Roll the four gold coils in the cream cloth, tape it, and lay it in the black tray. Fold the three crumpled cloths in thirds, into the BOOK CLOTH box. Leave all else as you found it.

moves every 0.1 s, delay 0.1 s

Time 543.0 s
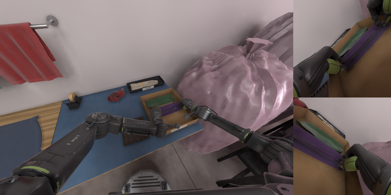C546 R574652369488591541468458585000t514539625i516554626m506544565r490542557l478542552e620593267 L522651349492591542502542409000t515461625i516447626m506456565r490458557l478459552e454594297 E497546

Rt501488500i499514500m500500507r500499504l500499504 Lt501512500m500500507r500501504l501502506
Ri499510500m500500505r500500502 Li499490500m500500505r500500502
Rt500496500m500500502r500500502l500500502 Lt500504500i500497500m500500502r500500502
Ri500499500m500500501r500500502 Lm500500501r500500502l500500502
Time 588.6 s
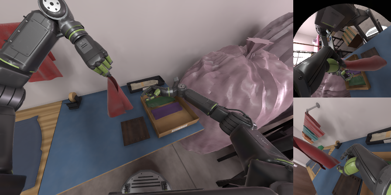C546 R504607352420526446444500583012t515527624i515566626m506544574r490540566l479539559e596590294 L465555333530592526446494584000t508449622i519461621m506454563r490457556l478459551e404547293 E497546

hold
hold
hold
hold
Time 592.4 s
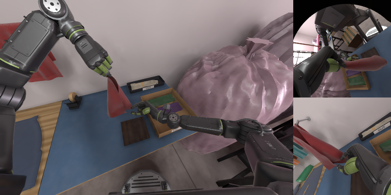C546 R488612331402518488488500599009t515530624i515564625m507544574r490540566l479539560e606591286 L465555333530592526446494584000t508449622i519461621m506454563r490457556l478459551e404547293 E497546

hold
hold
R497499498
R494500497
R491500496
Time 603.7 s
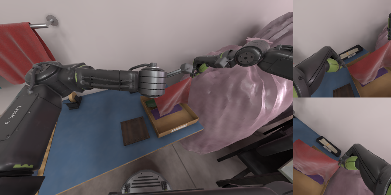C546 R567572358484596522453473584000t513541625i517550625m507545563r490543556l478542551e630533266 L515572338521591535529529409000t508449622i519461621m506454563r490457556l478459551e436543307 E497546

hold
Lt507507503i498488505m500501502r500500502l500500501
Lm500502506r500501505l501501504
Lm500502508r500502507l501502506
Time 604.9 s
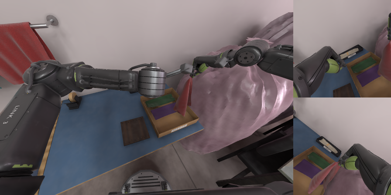C546 R566572358484596522453473584000t513541625i517550625m507545563r490543556l478542551e629533266 L515572338521591535529529409000t508452621i519458623m506456568r490459561l479460556e436542307 E497546

Li500492503m500500504l500500503
Lt504504502
Li501492503
hold
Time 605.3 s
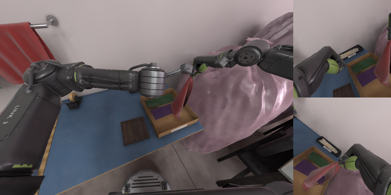C546 R566572358484596522453473584000t513541625i517550625m507545563r490543556l478542551e629533266 L515572338521591535529529409000t508453622i519456623m506457573r490459565l479461559e436542307 E497546

Li501493502
Lr500500501
Lt503500500i501498501r500501500
Lm500500498r500500498l500500498
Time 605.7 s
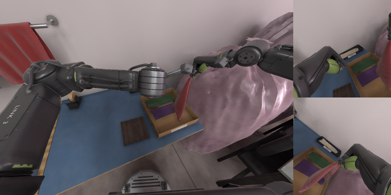C546 R566572358484596522453473584000t513541625i517550625m507545563r490543556l478542551e629533266 L515572338521591535529529409000t509453622i520454624m506457573r490460566l479461559e436542307 E497546

Lm500500497r500500497
Lt502502501i500497501m500500497r500500497l500500497
Lt502504501i500495501m500500499r500500499l500500499
Lm500500501r500500501l501500501
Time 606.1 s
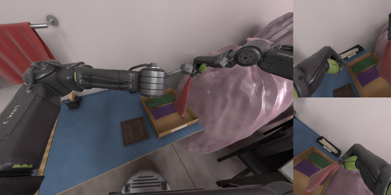C546 R566572358484596522453473584000t513541625i517550625m507545563r490543556l478542551e629533266 L515572338521591535529529409000t509453622i521454624m506457571r490460563l478460557e436542307 E497546

Lm500500502r500500502
Lt503501501i501496501
hold
Lt502500501
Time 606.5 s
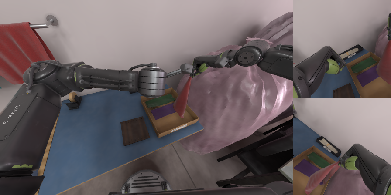C546 R566572358484596522453473584000t513541625i517550625m507545563r490543556l478542551e629533266 L515572338521591535529529409000t509454622i521455624m506457572r490460564l479460558e436542307 E497546

Lt502501501
Lt502502501i500494502
Lt502503501
Lm500500501r500500501l500500501
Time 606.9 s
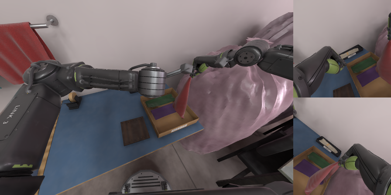C546 R566572358484596522453473584000t513541625i517550625m507545563r490543556l478542551e629533266 L515572338521591535529529409000t509454622i521454624m506457572r490460564l479460558e436542307 E497546

Li501495502
Lt502502501
hold
Lt502497499i501502499m500500499r500500499
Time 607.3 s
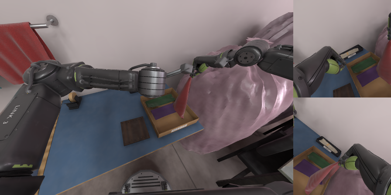C546 R566572358484596522453473584000t513541625i517550625m507545563r490543556l478542551e629533266 L515572338521591535529529409000t510456623i521450625m506457573r490460565l479461559e436542307 E497546

Lt502490496i501510496m500500497r500500498l500500498
Lt503484494i501517493r500500497
Li499514494m500500497r500500497l501500497
Lt502496498i502504498m500500497r500500497
Lt504507503i503491503m500500497l500500498
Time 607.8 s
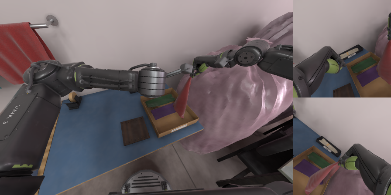C546 R566572358484596522453473584000t513541625i517550625m507545563r490543556l478542551e629533266 L515572338521591535529529409000t507450620i518458622m506456570r490460562l479460557e436542307 E497546

Lt503507503m500500499r500499500l499500500
Lt502505502i500492503m500500502r500499502l500500502
Lt502503501i500494502m500500504r500500503
Lm500500504r499500503l501500502
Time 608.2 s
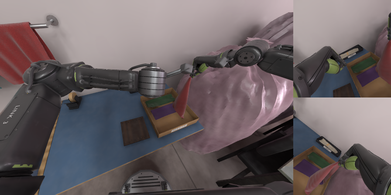C546 R566572358484596522453473584000t513541625i517550625m507545563r490543556l478542551e629533266 L515572338521591535529529409000t509454622i521455624m506456569r491459562l478460556e436542307 E497546

Ll500500502
Lt502502501r500500501
hold
hold
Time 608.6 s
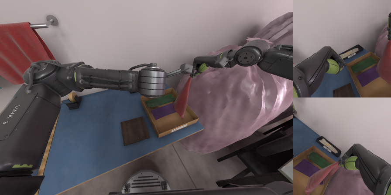C546 R566572358484596522453473584000t513541625i517550625m507545563r490543556l478542551e629533266 L515572338521591535529529409000t509454622i521455624m506456573r490460565l479461559e436542307 E497546

hold
hold
hold
hold
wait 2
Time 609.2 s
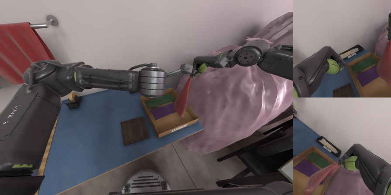C546 R566572358484596522453473584000t513541625i517550625m507545563r490543556l478542551e629533266 L515572338521591535529529409000t509454622i521455624m506456573r490460565l479461559e436542307 E497546

hold
hold
hold
hold
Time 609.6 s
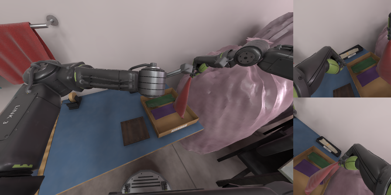C546 R566572358484596522453473584000t513541625i517550625m507545563r490543556l478542551e629533266 L515572338521591535529529409000t509454622i521455624m506456573r490460565l479461559e436542307 E497546

hold
hold
hold
hold
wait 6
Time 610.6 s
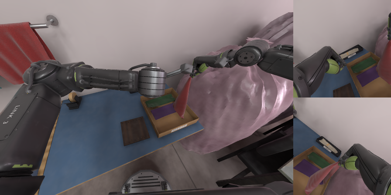C546 R566572358484596522453473584000t513541625i517550625m507545563r490543556l478542551e629533266 L515572338521591535529529409000t509454622i521455624m506456573r490460565l479461559e436542307 E497546

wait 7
Li501495502
hold
hold
Lt502501501i501499501
Lt502496499i501505498m500500499r500500499l500500499
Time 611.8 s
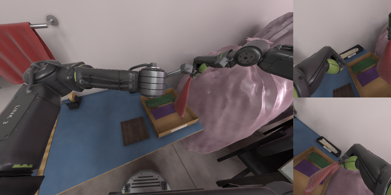C546 R566572358484596522453473584000t513541625i517550625m507545563r490543556l478542551e629533266 L515572338521591535529529409000t509455622i521451625m506456573r490460565l479461559e436542307 E497546

Lt502489496i502511495m500500497r500500497l500500497
R499497499500499499500t503521493i503483493 Lt502491496i501510496r500500498l500500498
R498496499t503519493i503484493 L497499499500500499500t501503500i498499500m500501500r499500500l501500500
R497494499500499499500 L495500500500501499500t501517503i498484504m500500502r500500502l500500502
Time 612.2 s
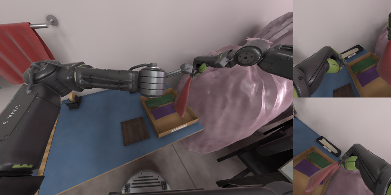C546 R566571358484596522453473584000t513542625i517550625m507545563r490543556l478542551e629533266 L515572338521591535529529409000t511448620i523458622m506456570r490460562l478460557e436542307 E497546

R495490498499498499500t503519494 L493502500500501498500t501521504i497480504m500501503r500500502
R493485498498497499500t503518494 L490504501500502498500t501517503i497482503m500500503r500500502l500500502
R492481498498496498500i503484493 L487505501499503497500t501509501i497491500r500500502
R490478498498495497500 L484506502499503496500
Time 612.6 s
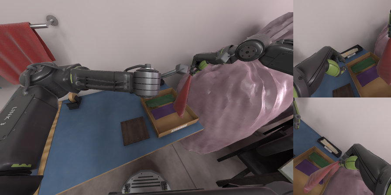C546 R565568357485597520450475583000t513543625i517552626m507545563r490543556l478542551e628531267 L513573338524591535528528408004t512467624i521440626m506457573r490460565l478461559e432544306 E497546

R488475498498494497500t503517495i503483494 L482507502499504496500t501501500i498499499
R486475498498493497500 L480509502499504495500t502500500
R484478497498492497500 L479510502499504494500i498500500e466512487
R483483496498492497500 L478510502499505494500i498500500
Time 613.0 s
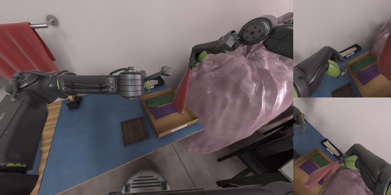C546 R561558357487598516442480579000t513543625i516552626m507545563r490543556l478542551e625526271 L506577340531590531524525406009t513470624i518436625m506457574r490460566l478461560e420549303 E497546

R483490496499492497500e489489510 L478509501499505494500i498500500
R482494496500491497500 L479509501499504494500t501500501
R480495496501490496500 L479509500499504493500i499500500
R478497495502489496500 L479510499499504493500
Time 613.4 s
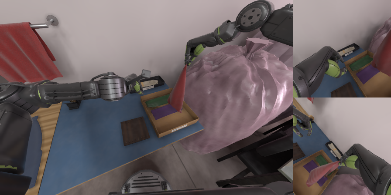C546 R554554356490599513431484571000t513543625i517552626m506545563r490543556l478542551e621522275 L498581341541587528520521404009t514470624i516436625m506457574r490460566l478461560e407555296 E497546

R477497495502489496500 L479510499499504493500
R476497494502489496500 L479510498498504493500
R475497494503489495500t503516495 L479510497498504493500
R475497494503489495500e485492511 L480509496498504493500
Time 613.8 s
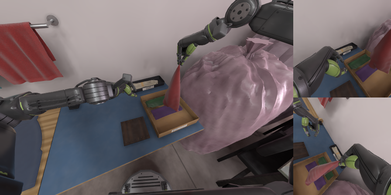C546 R545553354494599514420487558000t513543625i517552626m506545563r490543556l478542551e616520280 L489586341552583523515517403009t515470625i516436625m506457574r490460566l478461560e394560285 E497546

R475498494503488495500e484491511 L481509495498504493500
R475498493503488496500 L481509494498503492500
R475498493503488496500 L482509494498503492500
R476499493502489496500i503484494 L482510494498503492500
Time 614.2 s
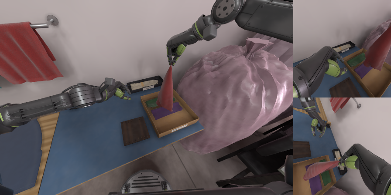C546 R534552353499598518410491543000t513543626i517552626m507545563r490543556l478542551e610517284 L481590339561577517512513402009t515470625i516436625m506457574r490460566l478461560e385563274 E497546

R476500493502489496500 L482510494498503492500
R477499493503489497500 L482510494498504492500
R478499493503489497500 L483509493498504492500e489493478
R479500493503489497500t504516495 L483509493497503492500e491494480
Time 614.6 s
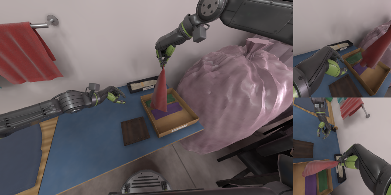C546 R524552350501598522404495527000t513544625i523548625m507545563r490543556l478542551e604516290 L474594336571570511507509401009t515470625i516436625m506457574r490460566l478461560e379563262 E497546

R479501492503489498500 L483509493497503492500e492495481
R479501492503489499500t505514495 L483510493497503492500
R480502493503489499500e487500508 L484509493497503492500
R482502493503489499500 L485508493498503492500
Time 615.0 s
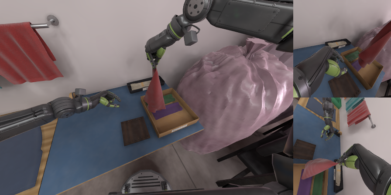C546 R514553348501596526401498510000t511546625i523547624m506545563r490543556l478542551e598516294 L467599333579561505503504400009t515470625i516436625m506457574r490460566l478461560e375561254 E497546

R483501493504490499500 L486507494498502493500
R485501494503492500500 L488506494498502494500
R486502494503492500500 L489507493498502493500
R484503493503491500500 L488508493497503492500
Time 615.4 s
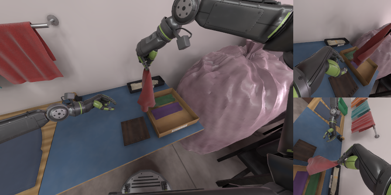C546 R506553346498595531400500496000t511548624i522545624m506545562r490543556l478542551e594516297 L460602331585552500500500400009t515470625i516436625m506457574r490460566l478461560e374560248 E497546

R484503493503491500500 L488507493497503493500
R486503494503492501500e491502505 L489505493498502494500
R489502495503493501500 L492504494499501494500
R492501495502494500500 L494503495499501495500
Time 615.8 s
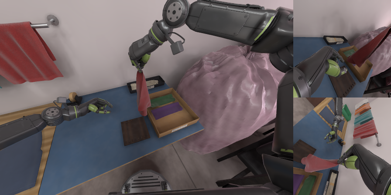C546 R499555344494594535402500483000t511549623i522545624m506545562r490543556l478542551e590517299 L455605328590543495497496400009t515470625i516436625m506457574r490460566l478461560e374565243 E497546

R495500496501496500500 L496502496499501497500
R497500497501497500500 L498501497499501498500
L499499498
hold
